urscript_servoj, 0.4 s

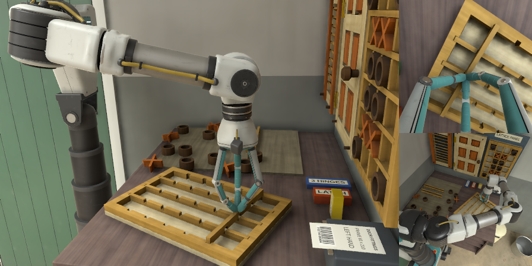R joints 89 62 -104 72 -87 75 39, 568 -437 54, 0 0 -100, -88 47 0, 0, tips 0 -4 200, 5 3 200, -5 4 200. Torso joints 439. Base. Camera 599 -1120 458, -15 93 -32, 99 14 -4
servoj([1.5554, 1.0769, -1.8128, 1.2641, -1.5097, 1.3142, 0.6722])
rq_move(255)
set_thumb([0.000, -0.004, 0.200])
set_index([0.005, 0.003, 0.200])
set_middle([-0.005, 0.004, 0.200])
set_torso([0.439])
set_base([0.000, 0.000, 0.0000])

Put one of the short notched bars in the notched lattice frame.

servoj([1.5572, 1.0652, -1.8548, 1.2507, -1.4921, 1.2776, 0.6662])
set_thumb([0.000, 0.001, 0.198])
set_index([-0.001, -0.001, 0.197])
set_middle([0.001, 0.000, 0.197])
set_base([0.000, 0.000, 0.0001])
